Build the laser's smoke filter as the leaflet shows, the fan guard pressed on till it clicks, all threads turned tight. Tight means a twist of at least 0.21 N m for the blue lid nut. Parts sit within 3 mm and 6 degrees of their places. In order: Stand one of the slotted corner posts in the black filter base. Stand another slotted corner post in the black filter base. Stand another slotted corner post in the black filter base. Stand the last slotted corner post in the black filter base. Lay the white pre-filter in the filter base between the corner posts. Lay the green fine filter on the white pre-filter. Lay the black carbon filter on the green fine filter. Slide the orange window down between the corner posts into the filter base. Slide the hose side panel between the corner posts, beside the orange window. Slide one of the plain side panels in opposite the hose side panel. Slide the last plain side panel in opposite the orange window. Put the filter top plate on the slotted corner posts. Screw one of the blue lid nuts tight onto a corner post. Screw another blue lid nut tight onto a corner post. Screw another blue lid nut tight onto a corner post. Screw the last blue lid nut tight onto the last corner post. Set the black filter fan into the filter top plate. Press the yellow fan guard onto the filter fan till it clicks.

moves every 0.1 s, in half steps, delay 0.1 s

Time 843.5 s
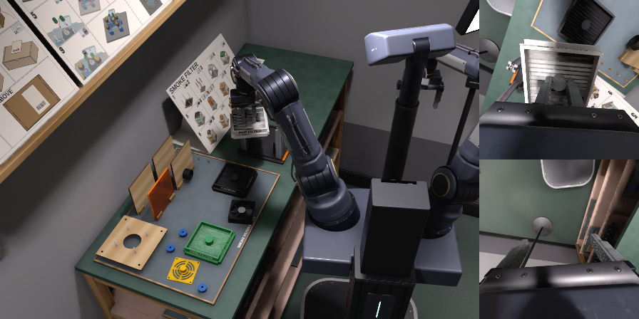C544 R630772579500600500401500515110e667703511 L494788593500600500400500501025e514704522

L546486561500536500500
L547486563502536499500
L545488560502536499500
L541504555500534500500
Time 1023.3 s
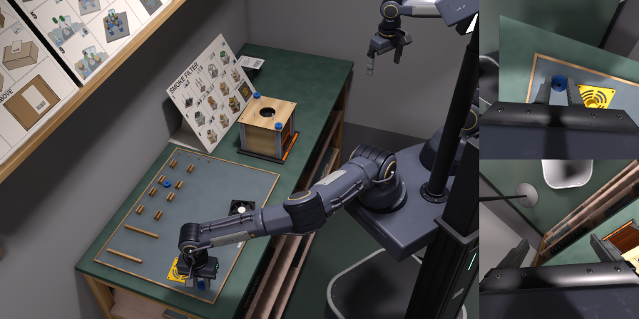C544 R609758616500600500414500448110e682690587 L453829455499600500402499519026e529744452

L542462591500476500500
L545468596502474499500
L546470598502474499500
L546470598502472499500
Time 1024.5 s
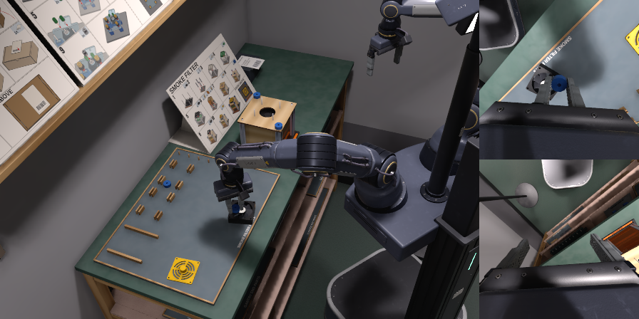C544 R609758616500600500414500449110e682690587 L481810514500600500407499463026e535711474

L548470599502474499500
L547470597502474499500
L546470595500474500500
L545472596500472500500
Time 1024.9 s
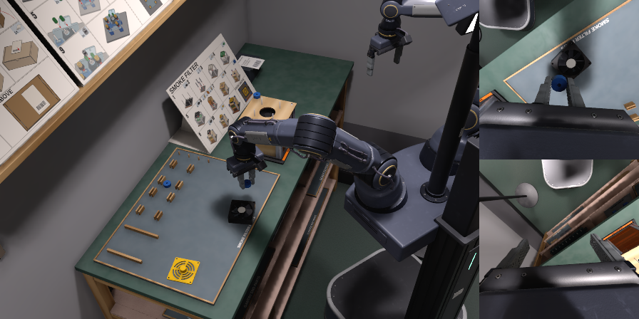C544 R609758616500600500414500449110e682690587 L491804535499600500416499446026e534707483

L546472598502472499500e479502536
L546470600502472499500e473506539
L546470595502474499500e472508545
L546470595500474500500e470508550
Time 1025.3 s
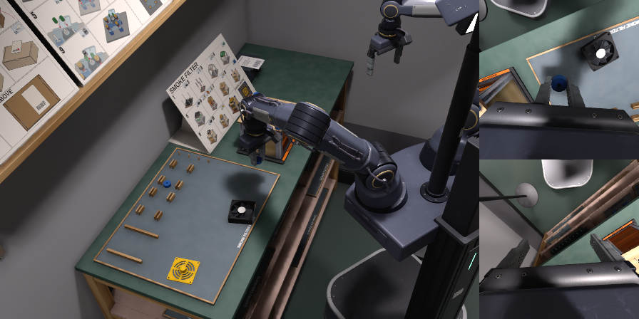C544 R609758616500600500414500449110e682690587 L501798556500600500429500430026e529708492

L546470595500474500500e468512555
L546470600500472500500e469514562
L545472596502472499500e472516567
L545472596502474499500e477516571
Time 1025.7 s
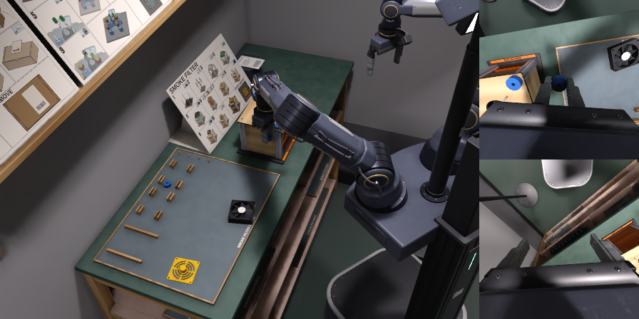C544 R610759616500600500414500449110e682690587 L510792576500600499444500417026e523710505

L547470597501472502500e479518579
L547470597501472502500
L548470599500474500500
L545472596500474500500
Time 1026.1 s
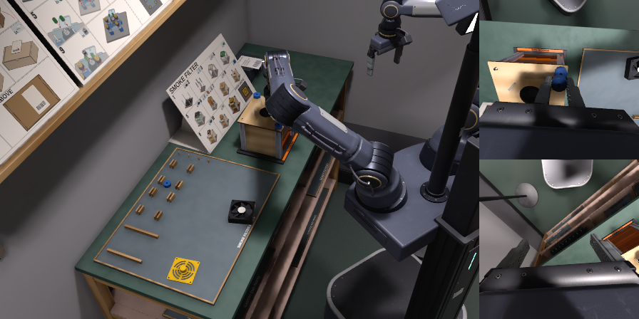C544 R610758616500600500414500449110e682690587 L520786597500600500461500408026e520714523

L545474596503474501500
L544484592503474501500e510524590
L539516577500478500500
L527548556500484500500
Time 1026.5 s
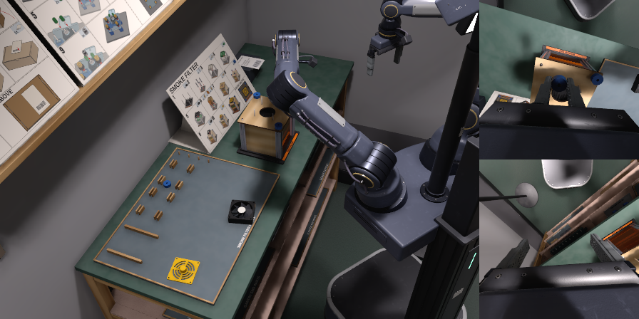C544 R610759616500600500414500449110e682690587 L530784619500600499481499402026e523719541

L513554529
L505546509503498501500
L501526497
hold
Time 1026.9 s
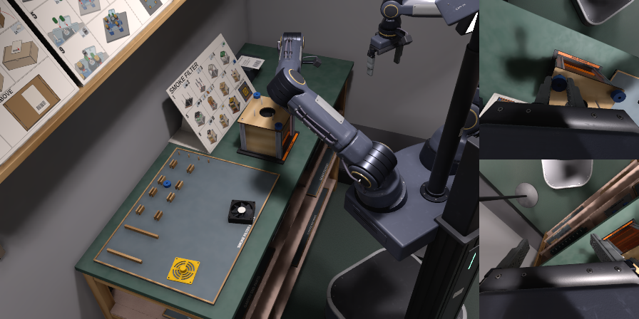C544 R610758616500600500414500449110e682690587 L532793623500600500485500401026e522722546

hold
L502498499
hold
L502504499
L502508499499500498500
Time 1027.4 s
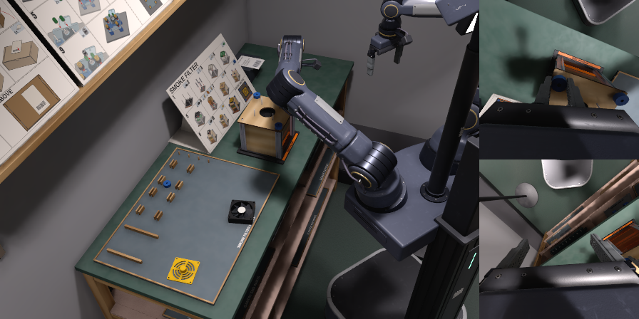C544 R610758616500600500414500449110e682690587 L532793623500600500485500401026e522722546

L502510499
L502510499
L501510497
L501510497
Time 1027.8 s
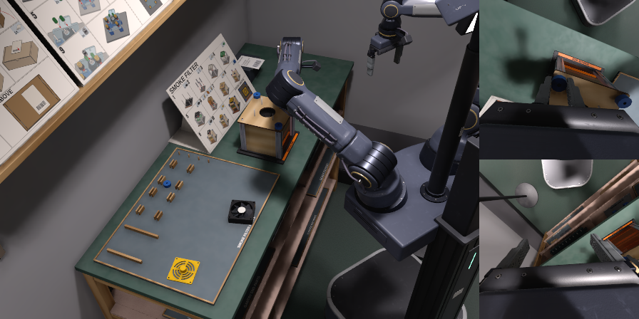C544 R610758616500600500414500449110e682690587 L532796623501600499485500401025e522723547

hold
L502498499
hold
hold
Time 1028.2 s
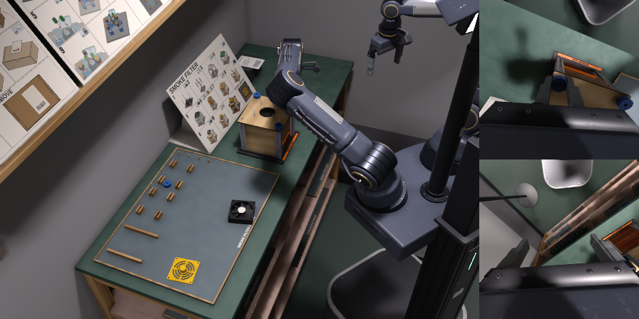C544 R610759616500600500414500448110e682690587 L532796623501600500485500401025e522723547

hold
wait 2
L502500499500544500500
L502500499500590500500
L502500499500610500500e482526500
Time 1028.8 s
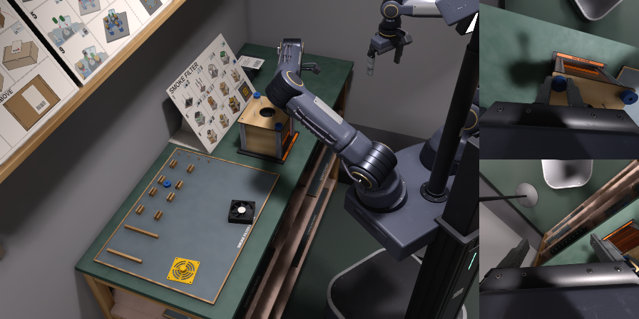C544 R610758616500600500414500449110e682690587 L532796623501600499456500410025e521724547

L502500499502614499500
L500500500502614499500
L500500500502614499500e485526501
L500500500502612499500
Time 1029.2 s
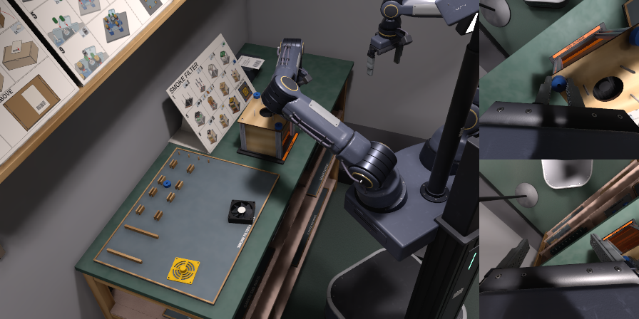C544 R610758616500600500414500449110e682690587 L532797623500600499404500471025e517729546

L500500500502610499500
L500500500502612499500e485526501
L500500500501614497500
L500500500501614497500e486528503
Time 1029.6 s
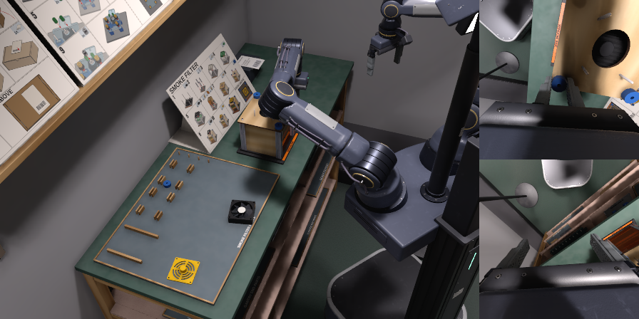C544 R610758616500600500414500448110e682690587 L532797623500600499413500549025e515734547

L500500500501612497500
L500500500501614497500e488528502
L500500500501614497500
L500500500501612497500
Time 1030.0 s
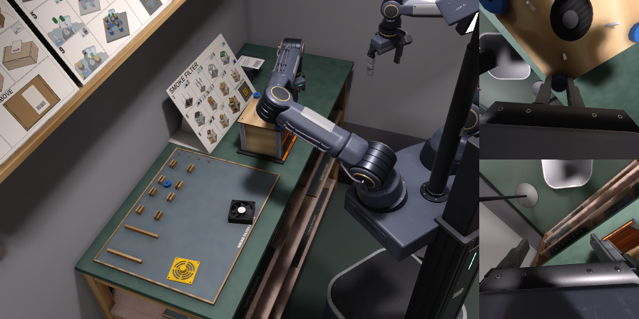C544 R610758616500600500414500449110e682690587 L532797623500600500475500597025e513738547

L501500502501612497500e491528505
L501500502501612497500
L503500501501612497500
L503500501499614498500e495524507
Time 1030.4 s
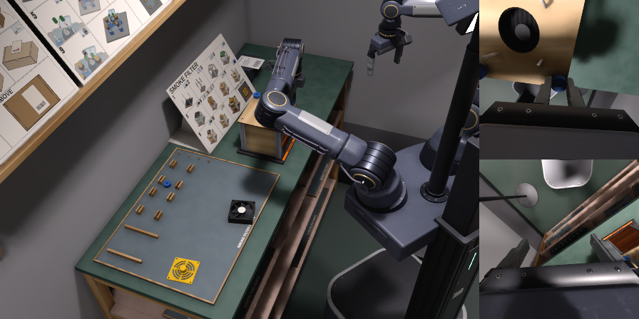C544 R610758616500600500414500448110e682690587 L532797623500600500552500585025e512742548

L503500501499614498500
L503500501501614497500
L502500499502602499511e496518505
L502500499502568499500
